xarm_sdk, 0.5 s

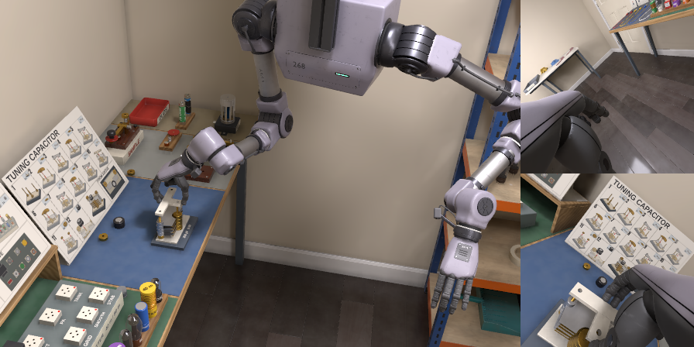R 330 -330 125, 1 0 -100, 26 -97 1, 54, tips 14 11 124, 24 81 125, 5 80 125, -12 42 58, -27 39 53. L 328 449 126, 0 0 -100, -100 0 0, 96, tips 15 12 123, 26 -105 124, 5 -106 125, -16 -106 122, -40 -102 103. Base. Camera 1492 469 1158, -76 -34 -56, -43 90 4
right.set_servo_cartesian([329.7, -330.2, 125.0, 179.6, -0.5, 15.0])
right.set_gripper_position(481)
right.move_thumb(14.4, 11.1, 124.4)
right.move_index(23.5, 80.6, 125.3)
right.move_middle(5.0, 80.4, 125.2)
right.move_ring(-11.6, 41.8, 57.7)
right.move_little(-27.4, 38.5, 53.4)
left.set_servo_cartesian([328.3, 449.1, 126.4, -180.0, 0.0, -90.0])
left.set_gripper_position(850)
left.move_thumb(15.0, 12.0, 123.1)
left.move_index(25.9, -105.4, 124.4)
left.move_middle(5.0, -106.2, 125.3)
left.move_ring(-16.1, -106.3, 121.7)
left.move_little(-39.7, -102.0, 103.2)
base.move(0.0, 0.0, 0.0)

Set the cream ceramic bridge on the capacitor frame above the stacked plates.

right.set_servo_cartesian([328.5, -330.8, 111.7, 179.8, -0.9, 14.5])
right.set_gripper_position(349)
right.move_thumb(15.5, 17.2, 123.8)
right.move_index(23.6, 77.2, 125.0)
right.move_middle(5.0, 76.7, 124.5)
right.move_ring(-11.5, 41.9, 57.6)
right.move_little(-27.1, 38.6, 53.4)
